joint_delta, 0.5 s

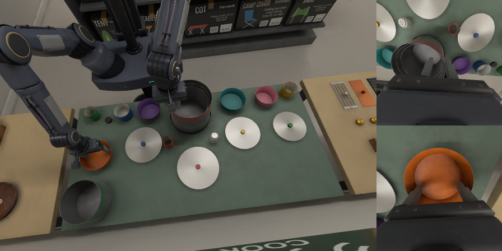R joints -6 50 -25 101 -3 28 -7, 465 -269 28, 0 0 -100, 0 -100 0, 90. L joints -16 24 1 105 -24 59 25, 426 139 236, 0 1 -100, -10 -100 -1, 30. Torso joints 545. Base. Camera 776 146 831, -40 5 -92, 22 97 -4

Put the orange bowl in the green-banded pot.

R506511503498501490499514 B500500500
